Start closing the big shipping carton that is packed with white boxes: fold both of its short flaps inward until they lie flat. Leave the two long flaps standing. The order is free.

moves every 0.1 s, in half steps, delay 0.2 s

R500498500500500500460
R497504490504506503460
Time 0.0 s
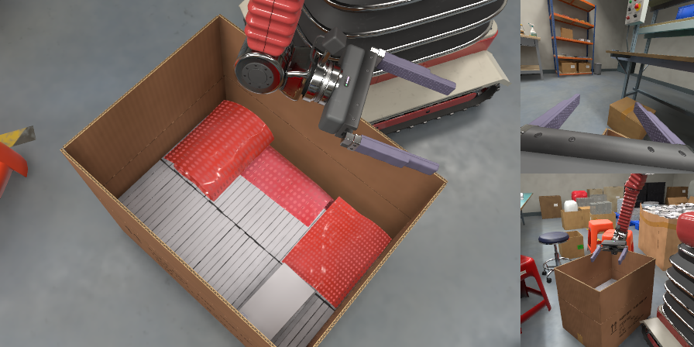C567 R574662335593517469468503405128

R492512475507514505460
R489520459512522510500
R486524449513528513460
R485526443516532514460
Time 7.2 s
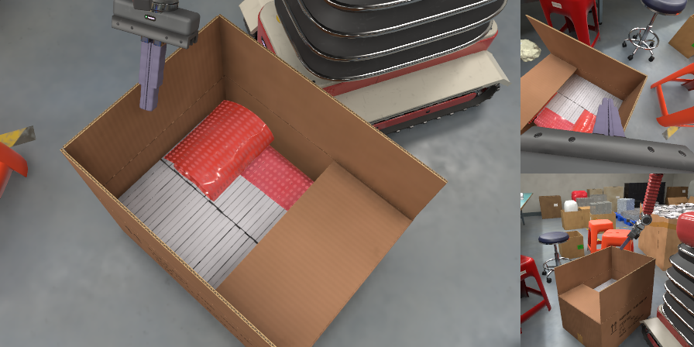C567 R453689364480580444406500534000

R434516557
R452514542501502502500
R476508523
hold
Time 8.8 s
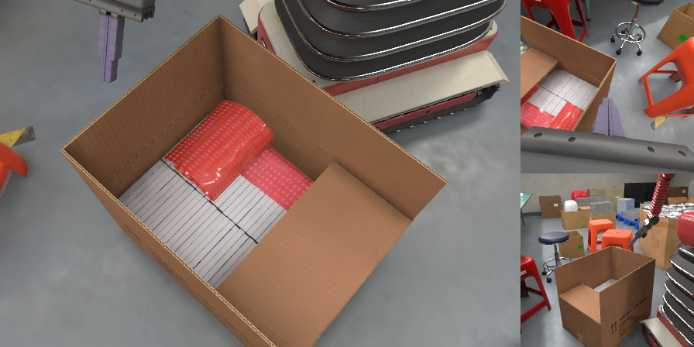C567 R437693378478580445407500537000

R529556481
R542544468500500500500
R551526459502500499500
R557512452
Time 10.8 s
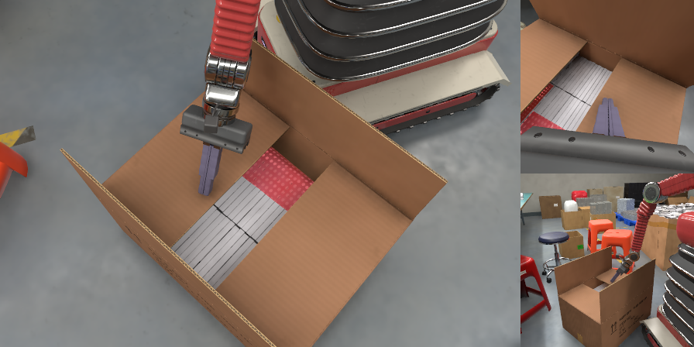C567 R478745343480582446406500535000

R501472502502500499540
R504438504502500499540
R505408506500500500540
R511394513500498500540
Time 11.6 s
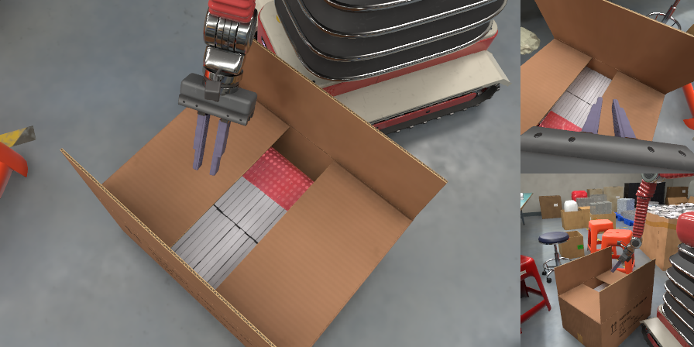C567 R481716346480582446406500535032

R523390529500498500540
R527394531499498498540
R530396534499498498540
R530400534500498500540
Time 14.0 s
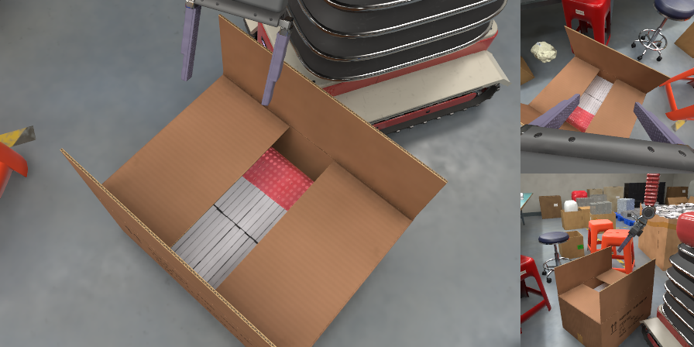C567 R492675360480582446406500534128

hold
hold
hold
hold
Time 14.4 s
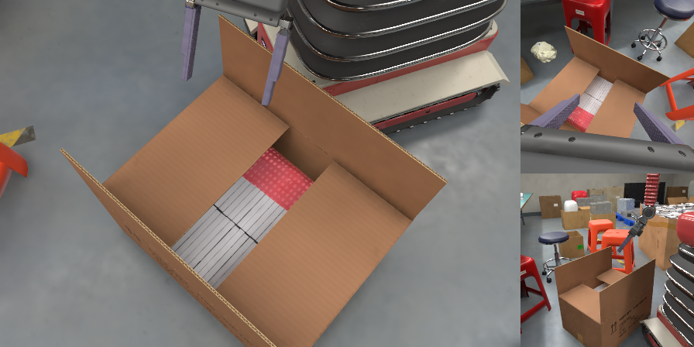C567 R492675360480582446406500534128

hold
hold
hold
hold
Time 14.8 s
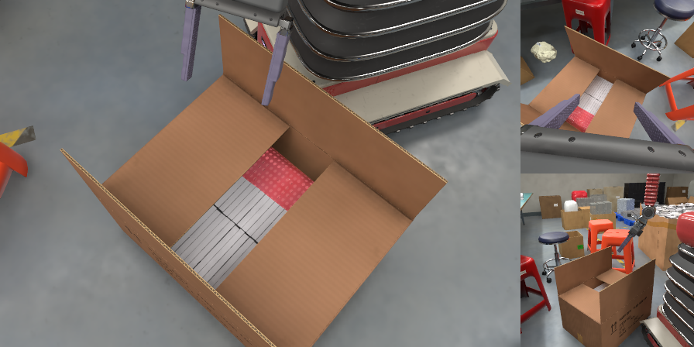C567 R492675360480582446406500534128

done
